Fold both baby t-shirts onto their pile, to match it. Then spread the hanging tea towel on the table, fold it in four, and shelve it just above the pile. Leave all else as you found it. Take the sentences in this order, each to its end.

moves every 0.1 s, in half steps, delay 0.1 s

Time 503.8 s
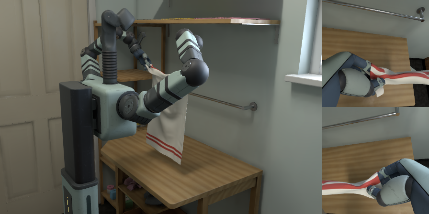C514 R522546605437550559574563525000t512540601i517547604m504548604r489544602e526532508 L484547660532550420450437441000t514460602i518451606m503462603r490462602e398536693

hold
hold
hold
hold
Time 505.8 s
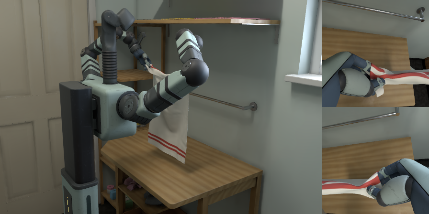C514 R522546605437550559574563525000t512540601i517547604m504548604r489544602e526532508 L484547660532550420450437441000t514460602i518451606m503462603r490462602e398536693

hold
hold
hold
hold
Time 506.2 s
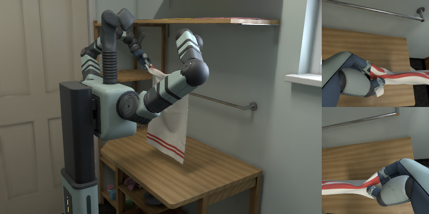C514 R522546605437550559574563525000t512540601i517547604m504548604r489544602e526532508 L484547660532550420450437441000t514460602i518451606m503462603r490462602e398536693

hold
hold
hold
hold
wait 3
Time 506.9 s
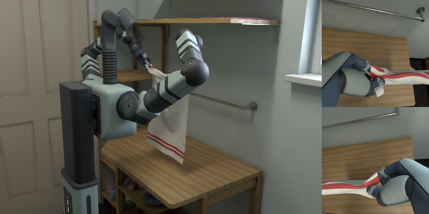C514 R522546605437550559574563525000t512540601i517547604m504548604r489544602e526532508 L484547660532550420450437441000t514460602i518451606m503462603r490462602e398536693

hold
hold
hold
hold
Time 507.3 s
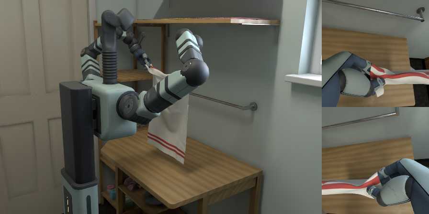C514 R522546605437550559574563525000t512540601i517547604m504548604r489544602e526532508 L484547660532550420450437441000t514460602i518451606m503462603r490462602e398536693

hold
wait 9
R505498504503500499500 L505498504501500498500
R512500508 L514500509
R519500513 L519500513501500498500
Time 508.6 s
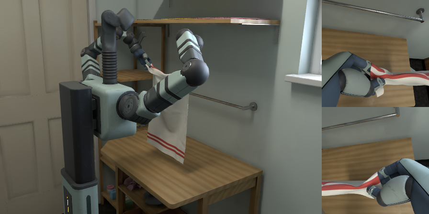C514 R523546605437550560574562525000t512540601i517547604m504548604r489544602e526533509 L485546661533550420449438440000t514460602i518451606m503462603r490462602e398536693

R521500513501500498500 L521500513
R523500514501500496500 L523500514503500497500
R523500514 L525498515
R524500517503500497500 L524500517501500496500
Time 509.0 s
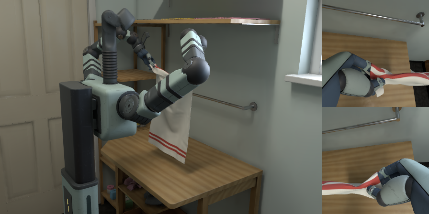C514 R528547609438550560575561526000t512540601i517547604m504548604r489544602e527532511 L490547664533551420448439440000t514460602i518451606m503462603r490462602e401535693

R526502517 L526500517
R530502519501500496500 L529500520503500497500
R530502519501502496500 L531502521503500497500
R529502520503502497500 L531502519
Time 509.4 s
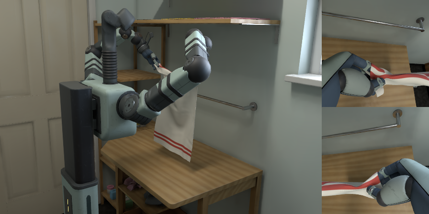C514 R534547613439551561576559527000t512540601i517547604m504548604r489544602e528530514 L497547669534551421447441439000t514460602i518451606m503462603r490462602e405533693

R531502521503500497500 L531500519501500496500
R533502522503500497500 L531502521
R533502522503500497500 L532502524503500497500
R535502522501500496500 L535502522504500495500
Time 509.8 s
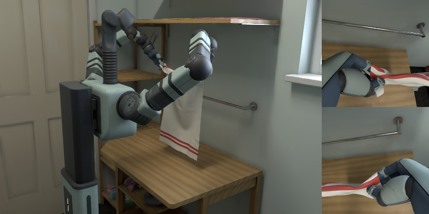C514 R541548618440551562577557528000t512540601i517547604m504548604r489544602e530530519 L504548674535551421446442439000t514460602i518451606m503462603r490462602e409532693

R535504522501500496500 L535502522
R535502522503500497500 L535502522501498496500
R535504522503500497500 L535502522501498496500
R535504522504502495500 L535504522504500495500
